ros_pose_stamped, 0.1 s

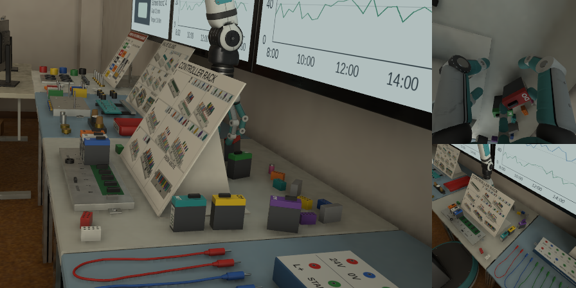R 566 69 861, 0 0 -100, 79 -62 0, 96, tips 0 -53 146, 51 -17 146, 34 45 147, -35 46 147, -50 -16 147. Base. Camera 124 -1185 1160, 32 92 -24, 95 -31 9
pose: {position: {x: 0.5665, y: 0.0693, z: 0.8610}, orientation: {x: 0.899, y: 0.437, z: -0.001, w: 0.001}}
gripper: {position: 0.0957}
thumb: {thumb_x: 0.0000, thumb_y: -0.0534, thumb_z: 0.1465}
index: {index_x: 0.0508, index_y: -0.0165, index_z: 0.1463}
middle: {middle_x: 0.0345, middle_y: 0.0451, middle_z: 0.1465}
ring: {ring_x: -0.0349, ring_y: 0.0455, ring_z: 0.1467}
little: {little_x: -0.0505, little_y: -0.0164, little_z: 0.1468}
base: {forward: 0.0000, left: 0.0000, turn_left: 0.000}

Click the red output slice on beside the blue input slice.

pose: {position: {x: 0.5627, y: 0.0806, z: 0.8695}, orientation: {x: 0.884, y: 0.468, z: -0.003, w: 0.000}}
gripper: {position: 0.0808}
thumb: {thumb_x: 0.0000, thumb_y: -0.0537, thumb_z: 0.1464}
index: {index_x: 0.0512, index_y: -0.0168, index_z: 0.1463}
middle: {middle_x: 0.0240, middle_y: 0.0422, middle_z: 0.1456}
ring: {ring_x: -0.0234, ring_y: 0.0425, ring_z: 0.1457}
little: {little_x: -0.0508, little_y: -0.0166, little_z: 0.1465}
